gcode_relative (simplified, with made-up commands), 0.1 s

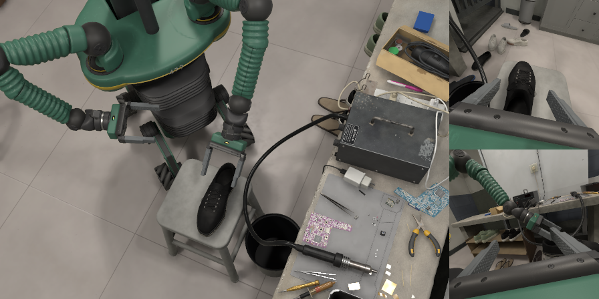R 341 -157 657, 54 84 -10, 84 -54 -3, 110. L 571 -51 534, 47 -63 -62, -81 -59 0, 101. Base. Camera 1194 -207 1949, -44 14 -89, 48 87 -10

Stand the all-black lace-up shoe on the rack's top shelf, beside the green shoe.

T2 G91 G1 X1.9 Y-0.7 Z-11.5 A-1.5 B-1.0 C0.0 S96.9
